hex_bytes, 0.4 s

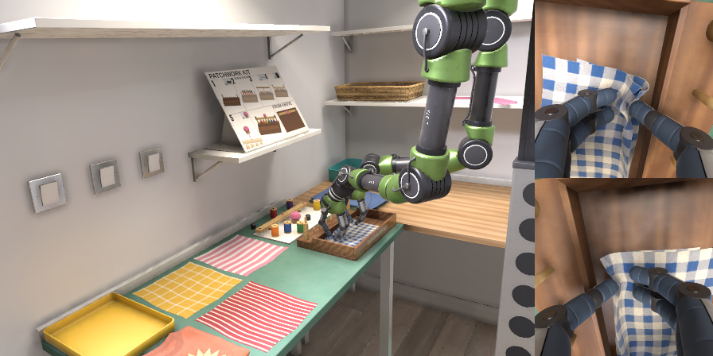R 299 638 1561, 1 100 0, 80 0 -60, 13, tips 0 -15 144, 12 14 146, -12 16 146. L 200 638 1428, -1 100 0, -80 -1 60, 14, tips 0 15 144, 12 -16 146, -12 -17 146. Base. Camera 670, -2 28 96, 100 6 0

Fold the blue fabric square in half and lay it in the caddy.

8058307D1800800800C2A8007CB80C8007DA7F88007DB7F88027CF7DE8167F07FFC6C800804806800818809800813808800800800
